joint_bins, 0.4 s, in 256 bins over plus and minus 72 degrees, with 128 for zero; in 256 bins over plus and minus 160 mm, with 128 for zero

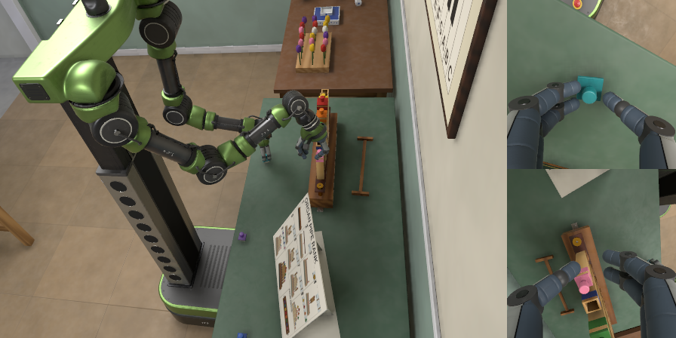R joints -34 27 86 -24 -89 -140, 565 67 314, -11 -1 -99, -98 18 11, 26, tips 0 -22 145, 12 21 146, -12 21 146. L joints 3 -13 89 -38 -90 -67, 328 301 45, 0 0 -100, -36 93 0, 26, tips 0 22 146, 12 -21 146, -12 -21 147. Torso joints 782. Base. Camera 695 -962 1481, -21 62 -76, 98 16 -14

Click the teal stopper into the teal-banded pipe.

138 109 150 121 118 135 47 128 128 129 128 128 128 128 128 128 128 129 125 128 130 129 18 128 122 128 128 133 128 128 133 128 128 128 128 128
